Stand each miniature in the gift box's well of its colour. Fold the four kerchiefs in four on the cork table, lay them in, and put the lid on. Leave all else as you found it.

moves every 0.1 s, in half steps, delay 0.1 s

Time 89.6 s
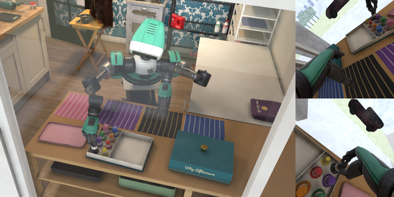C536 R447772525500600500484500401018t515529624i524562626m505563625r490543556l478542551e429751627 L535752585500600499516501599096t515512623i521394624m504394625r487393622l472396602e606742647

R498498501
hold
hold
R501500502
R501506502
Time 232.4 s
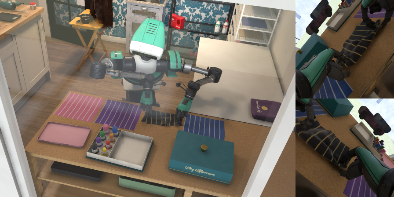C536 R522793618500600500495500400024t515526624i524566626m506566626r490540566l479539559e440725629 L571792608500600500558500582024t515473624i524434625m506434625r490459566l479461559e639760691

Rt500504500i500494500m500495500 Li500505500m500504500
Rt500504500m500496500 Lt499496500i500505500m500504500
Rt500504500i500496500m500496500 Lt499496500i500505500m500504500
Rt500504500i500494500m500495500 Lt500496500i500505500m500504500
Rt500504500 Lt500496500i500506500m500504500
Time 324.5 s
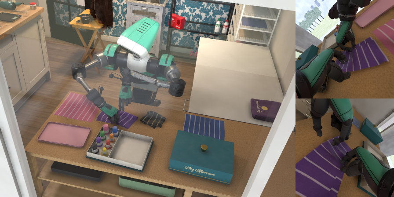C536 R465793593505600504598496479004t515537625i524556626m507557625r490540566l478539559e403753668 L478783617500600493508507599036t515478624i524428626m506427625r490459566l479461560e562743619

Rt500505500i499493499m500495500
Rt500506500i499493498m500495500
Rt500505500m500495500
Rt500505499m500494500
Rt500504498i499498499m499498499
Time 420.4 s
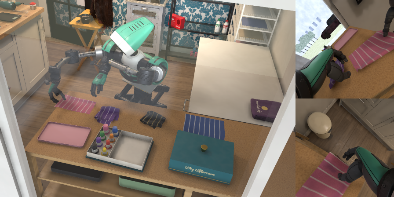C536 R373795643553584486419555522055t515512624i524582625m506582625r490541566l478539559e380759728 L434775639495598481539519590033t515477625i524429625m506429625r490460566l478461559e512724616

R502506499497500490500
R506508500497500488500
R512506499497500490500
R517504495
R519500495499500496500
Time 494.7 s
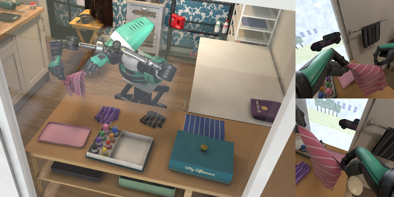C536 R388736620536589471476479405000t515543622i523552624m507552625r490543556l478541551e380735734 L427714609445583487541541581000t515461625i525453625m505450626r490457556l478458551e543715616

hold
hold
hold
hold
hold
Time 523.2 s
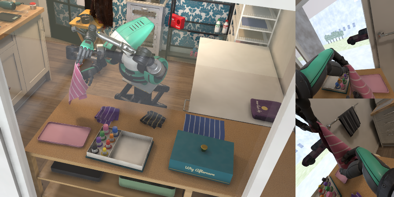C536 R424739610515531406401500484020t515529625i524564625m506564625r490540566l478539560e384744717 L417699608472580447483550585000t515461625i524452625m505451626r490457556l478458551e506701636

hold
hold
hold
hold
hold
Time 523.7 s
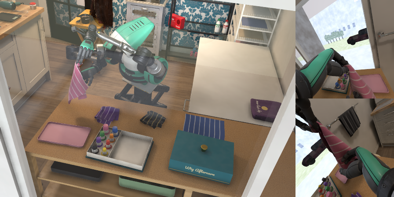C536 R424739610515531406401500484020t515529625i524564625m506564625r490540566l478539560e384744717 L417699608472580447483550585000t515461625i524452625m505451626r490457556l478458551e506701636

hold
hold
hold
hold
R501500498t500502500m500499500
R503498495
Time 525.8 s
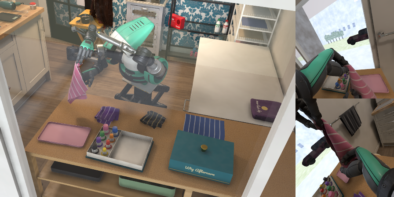C536 R426739607515531406401500484011t515534624i524560625m506560625r490540566l478539560e386744713 L417699608472580447483550585000t515461625i524452625m505451626r490457556l478458551e506701636

hold
hold
hold
hold
hold
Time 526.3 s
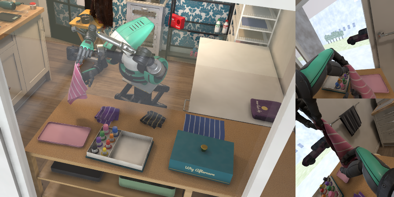C536 R426739607515531406401500484012t515533624i524560625m506560625r490540566l478539560e386744713 L417699608472580447483550585000t515461625i524452625m505451626r490457556l478458551e506701636

hold
hold
hold
hold
hold
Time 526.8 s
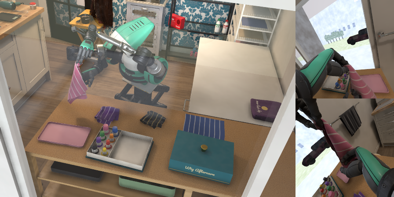C536 R426739607515531406401500484012t515533624i524560625m506560625r490540566l478539560e386744713 L417699608472580447483550585000t515461625i524452625m505451626r490457556l478458551e506701636

hold
hold
hold
hold
hold
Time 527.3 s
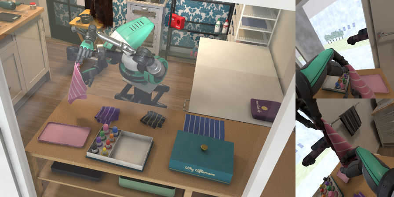C536 R426739607515531406401500484012t515533624i524560625m506560625r490540566l478539560e386744713 L417699608472580447483550585000t515461625i524452625m505451626r490457556l478458551e506701636

hold
hold
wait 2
R501502502500504500500t500495500i500505500m500505500 L500502494500496500500
R499504504500508500500 L501504487500490500500
R500510506500514500500e509514481 L502508479500484500500
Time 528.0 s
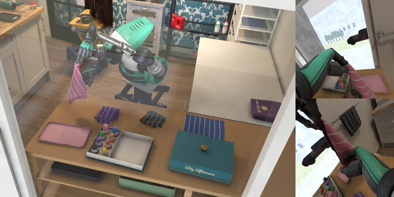C536 R426739607514531406401500485014t515533624i524561625m506561625r490540566l478539560e386744713 L417699607472580447483550585000t515461625i524452625m505451626r490457556l478458551e506701636

R498512509500518500500m500502500e512518476 L501510475500482500500
R498514509500520500500 L502512470500480500500
R498510509500520500500 L502512470500478500500
R498512509500520500500 L502510470500478500500
R500512508500520500500 L501510473500478500500
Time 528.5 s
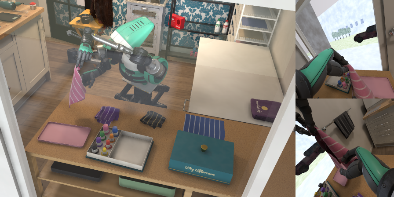C536 R425742609501531405400500499022t514529624i524565625m506565625r490540566l478539560e389746708 L418702601481580443469550581000t515461625i524452625m505451626r490457556l478458551e500703638

R500512508500518500500 L501510475500480500500
R500508508500514500500 L502508477498482501500
R498506507500512500500 L503506481498488499500
R499506504500508500500 L501504489500492500500e484516500
L501502496500496500500
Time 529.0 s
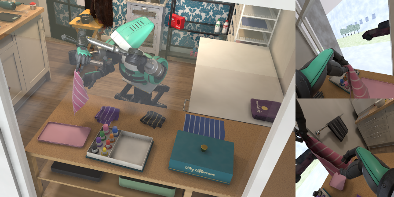C536 R424744611487531406401500513022t514529624i524565625m506565625r490540566l478539560e392747704 L418704594490580441457550575000t515461625i524452625m505451626r490457556l478458551e494706641

R500500500500502500500
R500498500
hold
hold
hold
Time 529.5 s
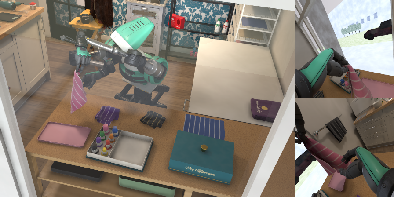C536 R424745611485531406401500516022t514529624i524565625m506565625r490540566l478539560e392747703 L419704594491580441456550574000t515461625i524452625m505451626r490457556l478458551e492708641

hold
hold
hold
hold
hold
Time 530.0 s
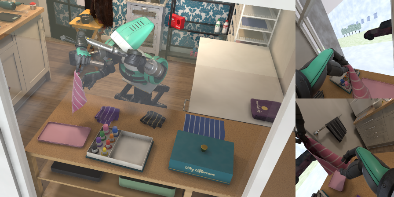C536 R424745611485531406401500516022t514529624i524565625m506565625r490540566l478539560e392747703 L418705594491580441456550574000t515461625i524452625m505451626r490457556l478458551e492708641

hold
hold
hold
hold
hold
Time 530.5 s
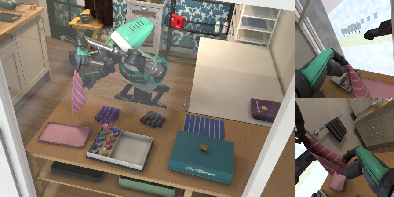C536 R424745611485531406401500516022t514529624i524565625m506565625r490540566l478539560e392747703 L418704594491580441456550574000t515461625i524452625m505451626r490457556l478458551e492708641

hold
hold
hold
hold
hold
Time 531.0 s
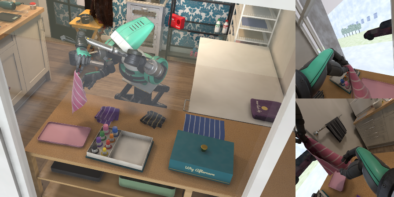C536 R424745611485531406401500516022t514529624i524565625m506565625r490540566l478539560e392747703 L418705594491580441456550574000t515461625i524452625m505451626r490457556l478458551e492708641

hold
hold
hold
hold
hold
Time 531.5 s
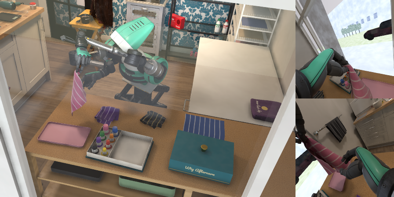C536 R424745611485531406401500516022t514529624i524565625m506565625r490540566l478539560e392747703 L418705594491580441456550574000t515461625i524452625m505451626r490457556l478458551e492708641

hold
hold
hold
hold
hold
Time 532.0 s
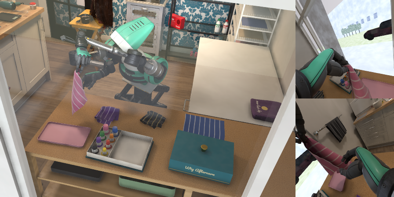C536 R424745611485531406401500516022t514529624i524565625m506565625r490540566l478539560e392747703 L418705594491580441456550574000t515461625i524452625m505451626r490457556l478458551e492708641

hold
hold
hold
hold
hold
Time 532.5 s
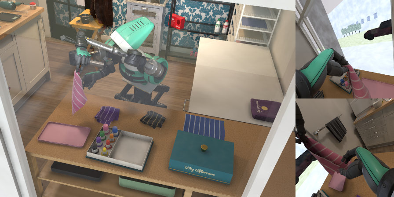C536 R424745611485531406401500516022t514529624i524565625m506565625r490540566l478539560e392747703 L418705594491580441456550574000t515461625i524452625m505451626r490457556l478458551e492708641

hold
hold
hold
hold
hold
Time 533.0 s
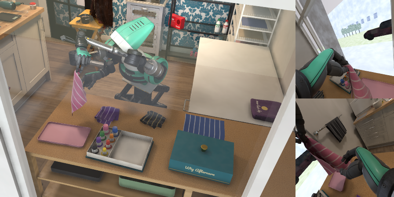C536 R424745611485531406401500516022t514529624i524565625m506565625r490540566l478539560e392747703 L418705594491580441456550574000t515461625i524452625m505451626r490457556l478458551e492708641

hold
hold
R503500495
R503500489
R505500482
R507502479e511494487
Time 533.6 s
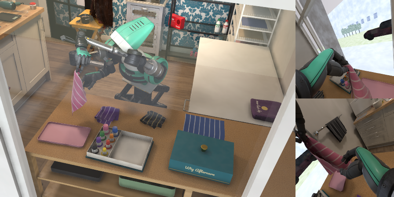C536 R425745610485531406401500516022t514529624i524565625m506565625r490540566l478539560e393747702 L418704594491580441456550574000t515461625i524452625m505451626r490457556l478458551e492708641

R508502477
R508500475
R508500475
R506500478
R506500478
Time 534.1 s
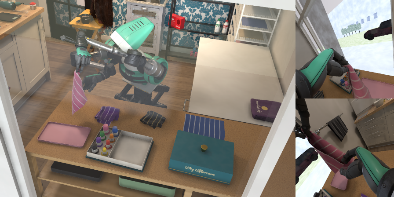C536 R426745604485531406401500516022t514529624i524565625m506565625r490540566l478539560e396747698 L418704594491580441456550574000t515461625i524452625m505451626r490457556l478458551e492708641

R506500476
R506500478
R505500482
R505498486
R502500491
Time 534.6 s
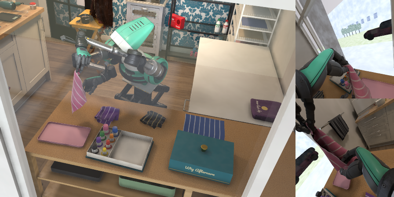C536 R428746598485531406401500516022t514529624i524565625m506565625r490540566l478539560e399747695 L418705594491580441456550574000t515461625i524452625m505451626r490457556l478458551e492708641

R501498496
hold
hold
hold
hold
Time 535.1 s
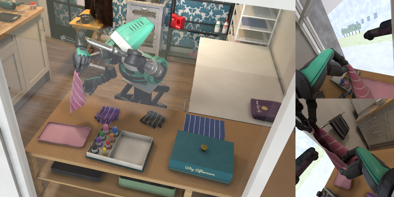C536 R428745597485531406401500516022t514529624i524565625m506565625r490540566l478539560e400747694 L418705594491580441456550574000t515461625i524452625m505451626r490457556l478458551e492708641

R500500500
hold
hold
hold
hold
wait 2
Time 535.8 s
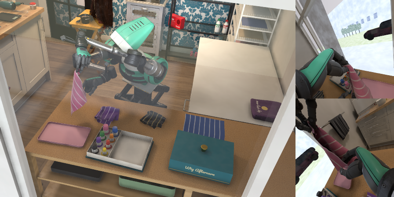C536 R428746597485531406401500516022t514529624i524565625m506565625r490540566l478539560e400747694 L418705594491580441456550574000t515461625i524452625m505451626r490457556l478458551e492708641

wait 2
Rt501504500i500496500m500495500
R498498499t501505500
Ri500496500m500494500
R496500499t500504500i500496500m500494500
R498500499t500503500i500496500m500494500e499492502
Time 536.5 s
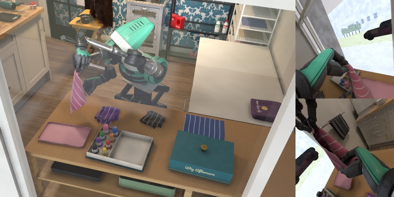C536 R427745596485531406401500516012t515533624i524561625m506560626r490540566l478539560e400747694 L418705594491580441456550574000t515461625i524452625m505451626r490457556l478458551e492708641

R498500499t500503500i500495500m500494499
R498498499t500504500i500495500m500494499
R498498499i500495500m500495500
R498498499t500504500i500495500m500496500
Rt500504500i500495500m500495500
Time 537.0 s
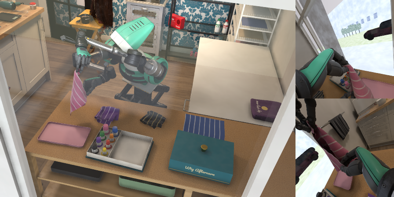C536 R427746596485531406401500516000t515538624i524554625m507551625r490540566l478539560e400746695 L418705594491580441456550574000t515461625i524452625m505451626r490457556l478458551e492708641

Rt500504500i500495499
Rt500506500i500495499
Rt500507499
hold
Rt500509497i498496499m499495498
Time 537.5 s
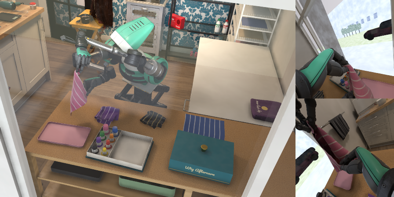C536 R426746596485531406401500516000t515539626i525549626m507549627r490540566l478539560e400746695 L418705594491580441456550574000t515461625i524452625m505451626r490457556l478458551e492708641

Rt501515495i497494498m499492496r500500497l501500497
Rt501519493i497492497m498490495
Rr500500497
Rr500500497l501500497
hold
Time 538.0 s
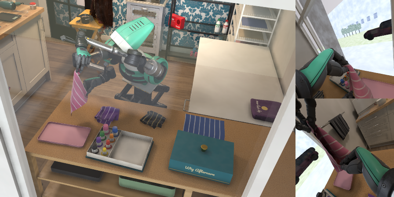C536 R426746596485531406401500516000t516542625i525548625m505546625r490540563l479539557e400746695 L418705594491580441456550574000t515461625i524452625m505451626r490457556l478458551e492708641

Rr500500497
Rr500500497l500500498
Rl500500498
Rr500501498l500501498
Rr500501498
